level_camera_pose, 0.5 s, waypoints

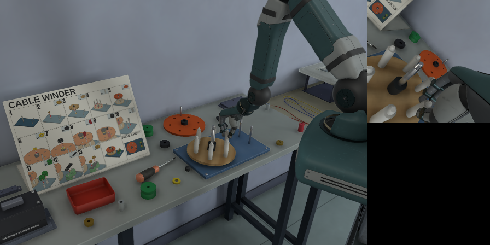R 191 698 1155, 3 100 2, -63 0 78, 7, tips 16 33 124, 24 56 125, 6 54 125. Base. Camera 787, 2 49 87, 100 -3 0
R548675539503600502437500578007t500500500i500500500m500500500 B500500500

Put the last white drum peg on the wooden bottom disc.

R548676539502600502437500578000t502519493i497490496m499490495
